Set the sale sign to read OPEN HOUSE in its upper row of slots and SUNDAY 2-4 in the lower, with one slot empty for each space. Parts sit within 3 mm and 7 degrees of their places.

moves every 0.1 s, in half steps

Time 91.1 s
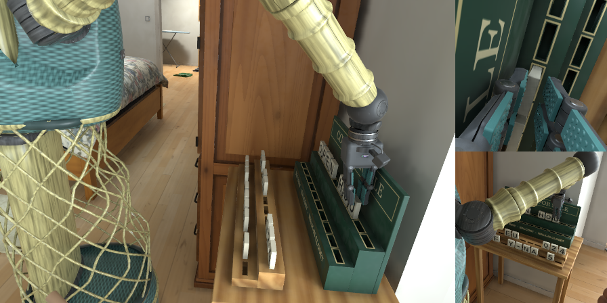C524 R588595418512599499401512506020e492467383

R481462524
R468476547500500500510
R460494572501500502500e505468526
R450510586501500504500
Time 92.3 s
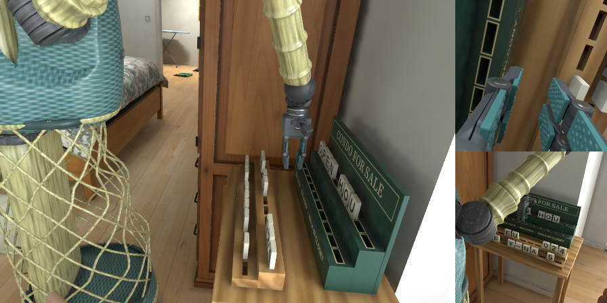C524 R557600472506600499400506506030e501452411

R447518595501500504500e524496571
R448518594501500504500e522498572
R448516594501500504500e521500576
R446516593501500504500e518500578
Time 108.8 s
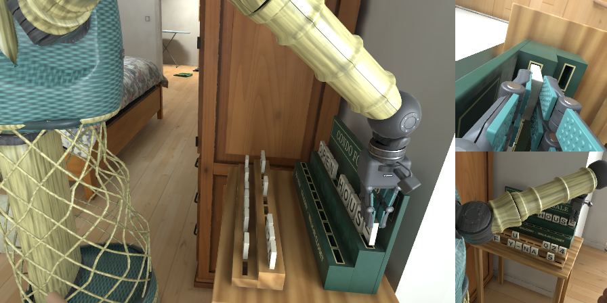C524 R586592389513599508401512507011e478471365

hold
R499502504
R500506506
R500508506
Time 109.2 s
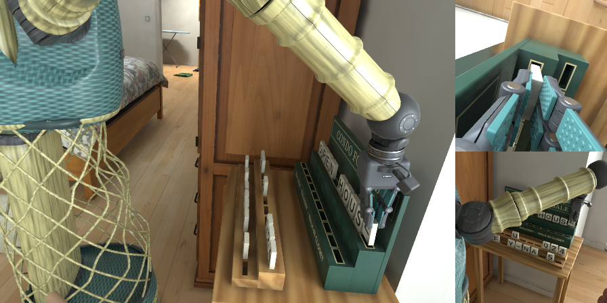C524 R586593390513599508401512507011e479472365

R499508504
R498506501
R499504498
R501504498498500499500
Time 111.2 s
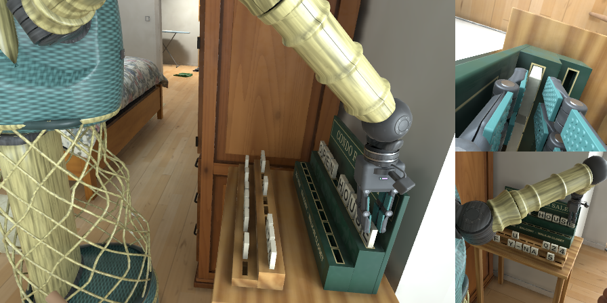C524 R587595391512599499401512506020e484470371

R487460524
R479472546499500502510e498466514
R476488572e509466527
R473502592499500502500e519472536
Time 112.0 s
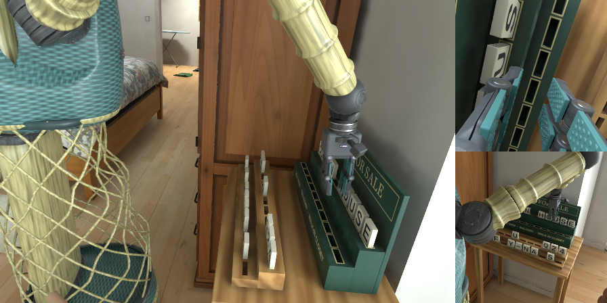C524 R575594425510600499401510506030e489458384

R469510597e529484553
R469512599501500504500e529480560
R468510601
R469510599501500502500
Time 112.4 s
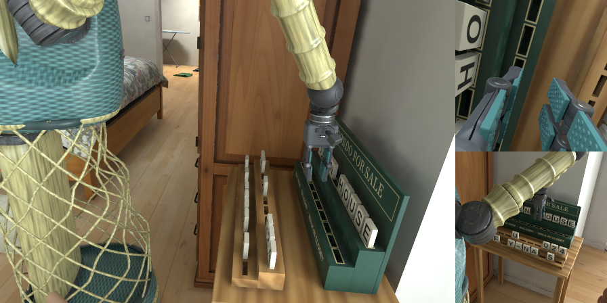C524 R568596447507600499400507506030e495454397

R467510599501500504500
R467510597e528492566
R469510597501500502500e527492569
R471510600501500504500e526496571
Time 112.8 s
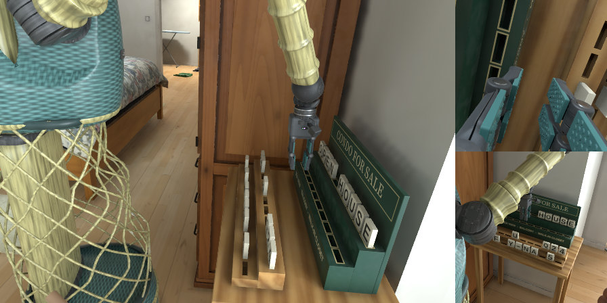C524 R562599469505600499400505506030e501452412

R469512599e524500571
R469512597501500502500e522500570
R469510597501500502500e520502572
R469510599501500504500e519504574
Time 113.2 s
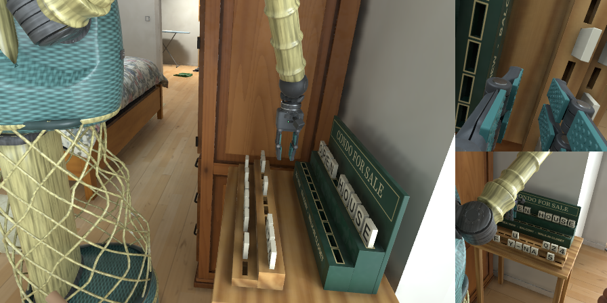C524 R555601490502600499400502506030e507451428

R467512599
R468512595501498502500
R466518580
R463522558
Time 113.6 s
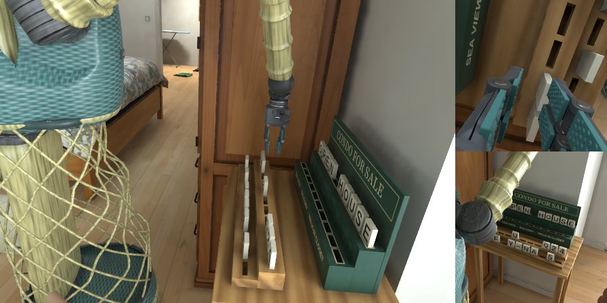C524 R547605510501600500400501505030e510453444

R464524534e504502545
R472522513e502502530
R485514502
hold
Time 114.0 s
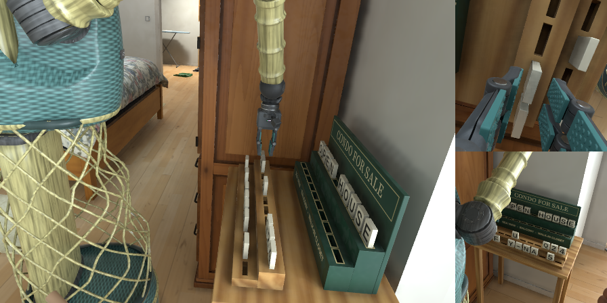C524 R542609513501600500400501505030e511454451

hold
hold
R498520501
R498538501499502502492
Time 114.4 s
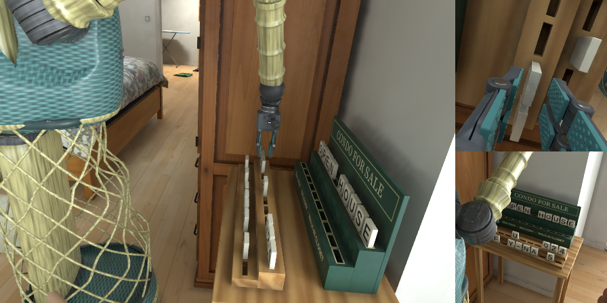C524 R542612513500600500400500505030e511455452

R500538500
R501526498
R498512499
hold
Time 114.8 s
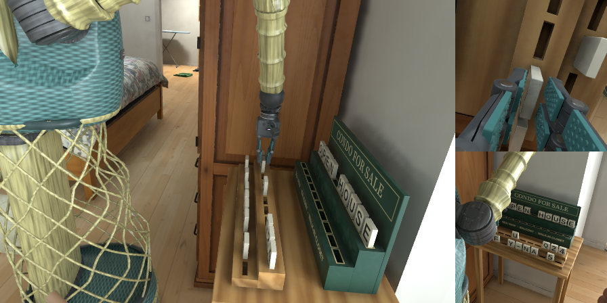C524 R542617513500600500400500506022e513460453

hold
R500500500500500500487
hold
hold
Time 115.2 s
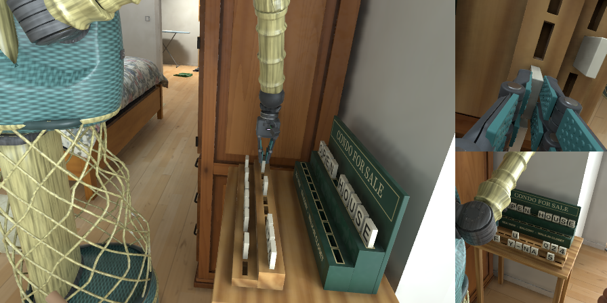C524 R542617513500600500400500506012e513460453

hold
R500496500
R500482500500500500497
R502464501500500500504e489472493
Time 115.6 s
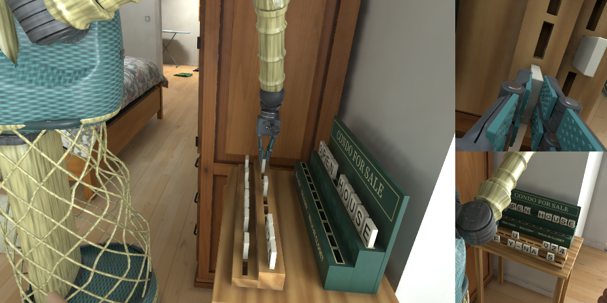C524 R542614513500600500400500506012e513459452

R506444500
R515432500
R533432501502500499500
R552440498
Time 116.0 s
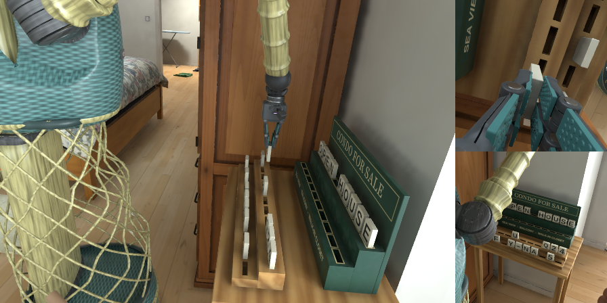C524 R548600512500600501400500506011e509451446

R571468497505500497500e501512465
R584498496507500496500e512534472
R588516497509500496500e517550476
R588522497510500494500
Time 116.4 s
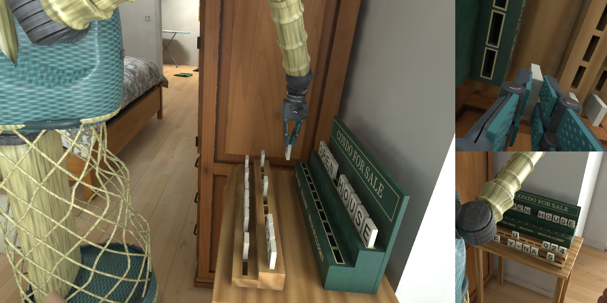C524 R566599511502600506400502506011e511458439

R577524498
R564520501503500497500
R549516501
R534512503
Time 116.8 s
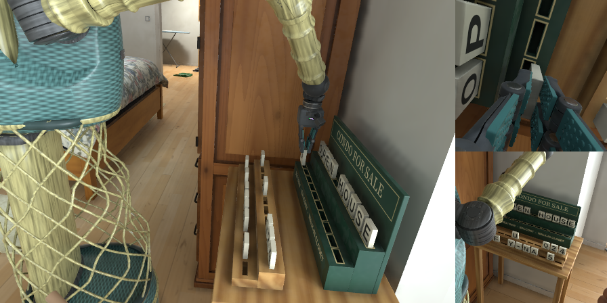C524 R579603511503600508400503506011e515469438

R516506500
R504502499
hold
hold
hold
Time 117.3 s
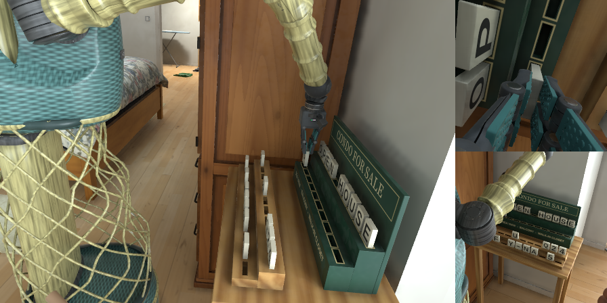C524 R581604511504600508400503506011e515471438

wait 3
R499502502
R499506504
R498510506
R499508504
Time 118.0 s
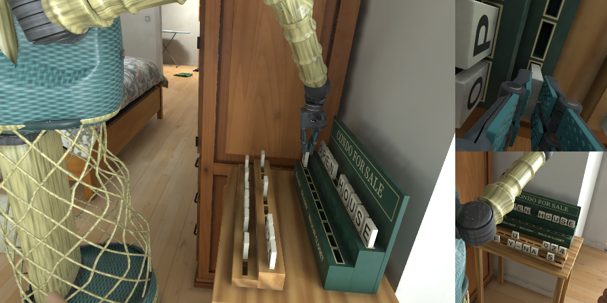C524 R581605512504600508400503506011e516472439

R499508502
R500506500
R499506498
R499506498496500499500
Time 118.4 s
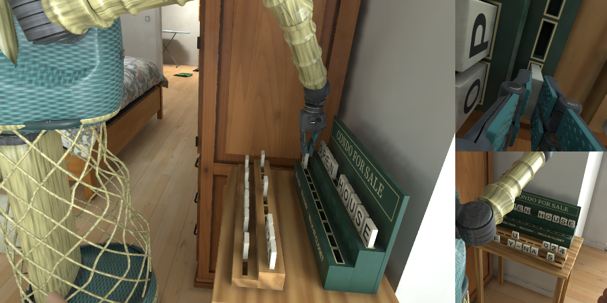C524 R581607512504600508400503506011e516473439

R499506502494500500500
R500506506491500502500
R500508506490500499500e503496536
R501508504492500500500e503496536
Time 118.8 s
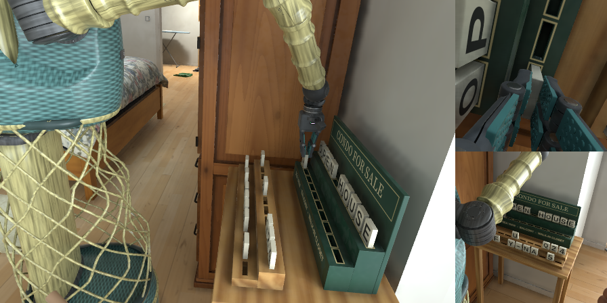C524 R581609513504600503400504506011e517473445

R501508504494500500500e502502523
R501508502496500499510e503506513
R499506502498500499508e500500508
R499502502
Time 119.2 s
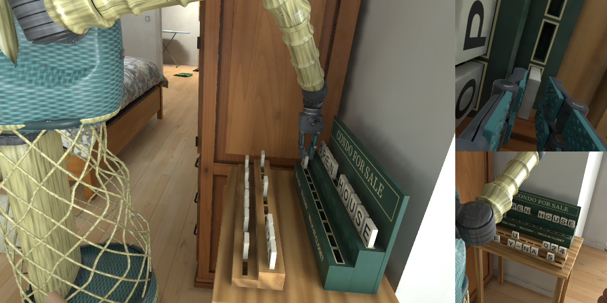C524 R581610513503600499400504506021e517473449

hold
hold
hold
hold
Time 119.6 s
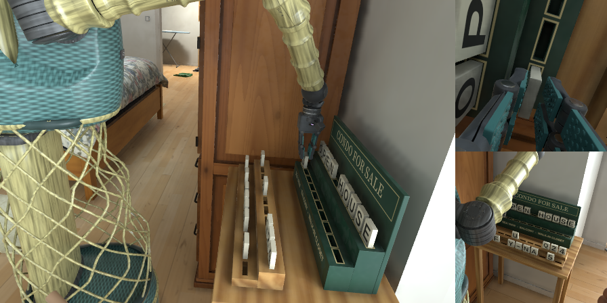C524 R581610513503600499400504506020e517473449

hold
R500482500
R497466497
R485460486
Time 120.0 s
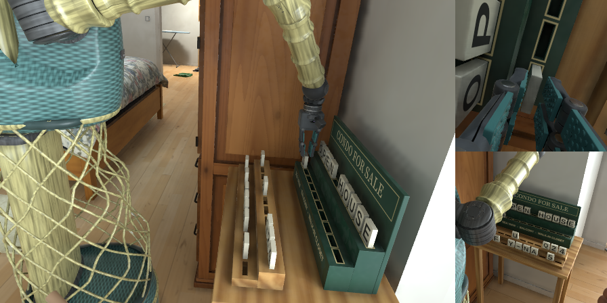C524 R581607513504600499400504506020e516471448

R471466469500500500510
R456480449
R442496430501500502500e482462445
R436504424501500504500
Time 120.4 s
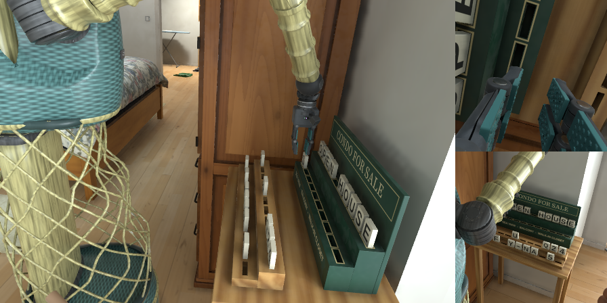C524 R571603502504600500400504506030e513462438

R438502425
R436504424499500504500
R435502426
R438502425501500504500e473472447
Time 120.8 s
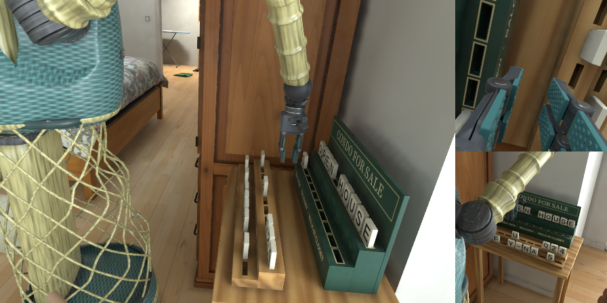C524 R557603486502600500400502506030e507455425

R437504427e474476451
R439512442
R446520461
R458524480
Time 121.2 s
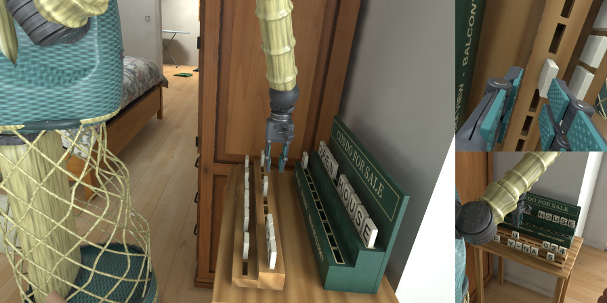C524 R544606472501600501400501506030e503450417

R470520496
R484512500
hold
hold
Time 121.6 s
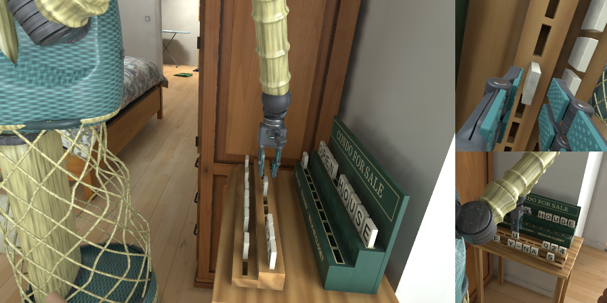C524 R540609472500600500400500506030e503450419

hold
R499522502
R499540502500500500492
R499538502
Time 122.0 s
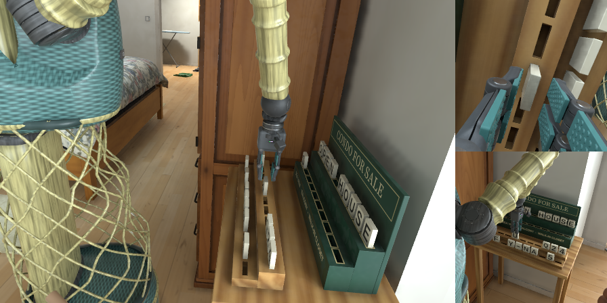C524 R540614472500600500400500506028e505454420

R499524502
R498512501
hold
hold
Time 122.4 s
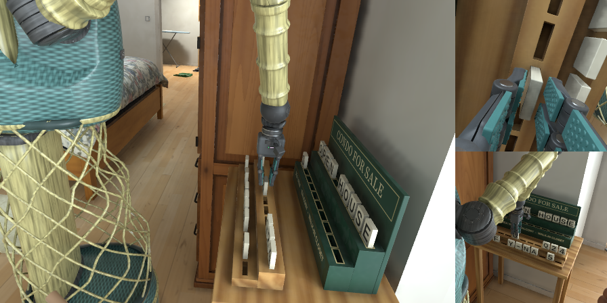C524 R540617472500600500400500506022e507456422

R500500500498500499487
hold
hold
hold
